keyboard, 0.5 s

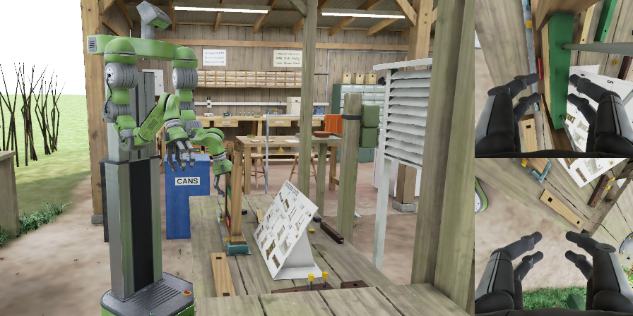R -204 286 1409, 25 91 -32, 63 -40 -66, 36, tips 19 -26 146, 18 27 147, -18 27 147, -18 -27 147. L -32 452 1664, 28 96 5, 95 -28 11, 48, tips 18 32 146, 18 -32 147, -18 -31 146, -18 32 146. Base. Camera 1364, 0 18 98, 100 -1 0

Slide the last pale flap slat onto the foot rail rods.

R> x1 L> d12 r48 s2 e1 j3 x1
